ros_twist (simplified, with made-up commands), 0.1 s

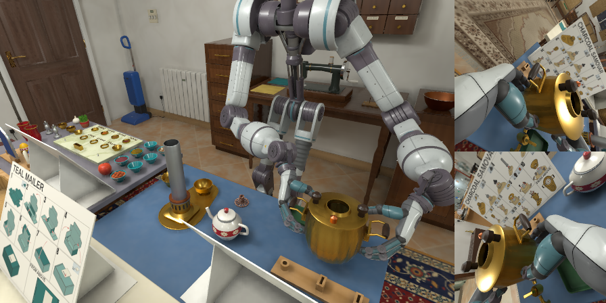R 557 405 57, 7 95 -29, 83 -22 -51, 83, tips 19 13 153, 28 118 153, 4 116 154. L 534 543 61, 37 -88 -30, -72 -47 51, 85, tips 19 -14 153, 28 -120 153, 4 -118 154. Base. Camera 1222 634 662, -66 -57 -49, -64 77 -4

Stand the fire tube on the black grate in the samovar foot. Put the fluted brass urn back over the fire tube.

right_twist: {linear: {x: -0.001, y: -0.010, z: 0.078}, angular: {x: 0.00, y: 0.00, z: 0.00}}
right_gripper: {position: 0.068}
right_thumb: {thumb_x: 0.000, thumb_y: 0.000, thumb_z: 0.000}
right_index: {index_x: 0.000, index_y: 0.000, index_z: 0.000}
right_middle: {middle_x: 0.000, middle_y: 0.000, middle_z: 0.000}
left_twist: {linear: {x: -0.001, y: -0.001, z: 0.070}, angular: {x: 0.00, y: 0.00, z: 0.00}}
left_gripper: {position: 0.070}
left_thumb: {thumb_x: 0.000, thumb_y: 0.000, thumb_z: 0.000}
left_index: {index_x: 0.000, index_y: 0.000, index_z: 0.000}
left_middle: {middle_x: 0.000, middle_y: 0.000, middle_z: 0.000}
cmd_vel: {linear: {x: 0.000, y: 0.000}, angular: {z: 0.00}}
